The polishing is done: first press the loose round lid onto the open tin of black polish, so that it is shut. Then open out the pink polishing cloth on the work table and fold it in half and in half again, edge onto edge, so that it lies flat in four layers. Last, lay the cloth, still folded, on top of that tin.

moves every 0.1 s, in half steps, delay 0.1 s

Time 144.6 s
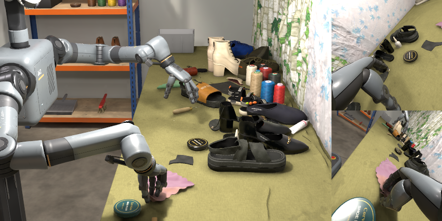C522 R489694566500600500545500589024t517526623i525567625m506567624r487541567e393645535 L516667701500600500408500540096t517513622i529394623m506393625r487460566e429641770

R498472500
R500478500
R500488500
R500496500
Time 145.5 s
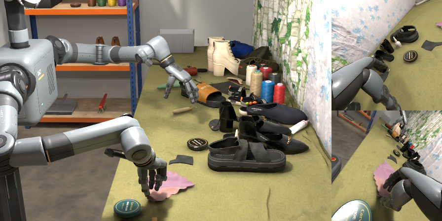C522 R490692566500600499544501590027t517525623i525568625m506568624r487541567e394645535 L516667701500600500408500540096t517513622i529394623m506393625r487460566e429641770

R505532505
R503532505500498502500
R502524500
R500516500
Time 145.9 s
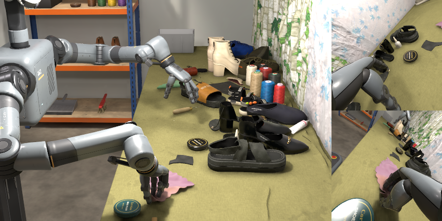C522 R491698567499600499543501590027t517524623i525568624m506568624r487541567e396647536 L516667701500600500408500540096t517513622i529394623m506393625r487460566e429641770

R498516498
Rt500505500i500497501m500496501
hold
Rt500505500
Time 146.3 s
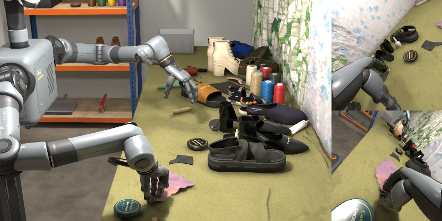C522 R491698567500600500543500590022t517528623i525566625m506566625r487541567e396648536 L515667702500600500408500540096t517513622i529394623m506393625r487460566e428641770

Rt500504500i500495500m500495500
Rt500504500i499494500m500495500
R499516494m500495500
Rt500504500i500499499m500494499
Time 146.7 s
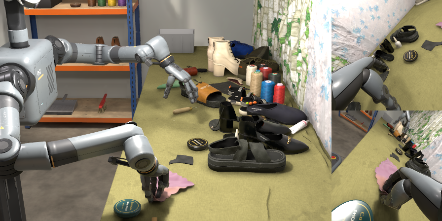C522 R491698568500600500543500590014t517532623i525563625m506562625r487541567e396648537 L515667702500600500408500540096t517513622i529394623m506393625r487460566e428641770

Rt500504500m500494500
Rt500504500m500495500
Rt500504500m500495500
R497516492t500504500i500501500m500500499
